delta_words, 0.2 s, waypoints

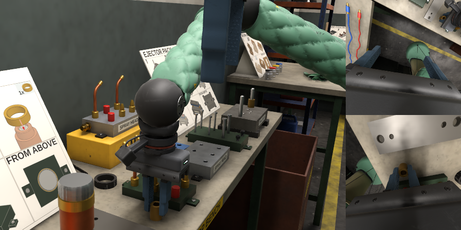R -16 372 626, 0 100 1, -90 0 43, 22. L 54 52 381, 0 100 0, 27 0 96, 110. Camera 403, 1 28 96, 100 -4 0

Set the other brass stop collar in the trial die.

R right 1 up 34 away 2 close 22 L right 0
